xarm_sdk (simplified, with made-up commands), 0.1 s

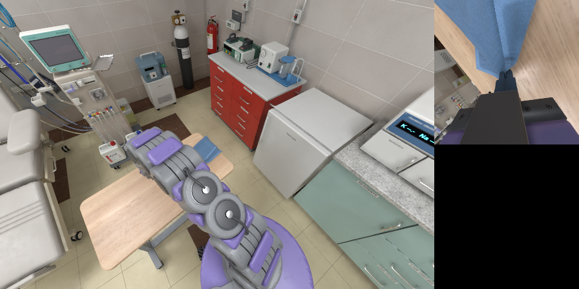R 581 205 886, 38 -14 -91, -91 10 -40, 4. Base. Head -22 52. Camera 44 115 1749, 57 -23 -79, -38 -93 0
arm.set_servo_cartesian([580.8, 204.9, 886.4, -156.5, -5.2, -98.4])
arm.set_gripper_position(35)
base.move(0.0, 0.0, 0.0)
head.move(-22.1, 52.2)

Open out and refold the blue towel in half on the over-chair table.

arm.set_servo_cartesian([562.1, 253.5, 883.7, -156.0, -7.0, -97.4])
arm.set_gripper_position(0)
base.move(0.0, 0.1, 0.0)
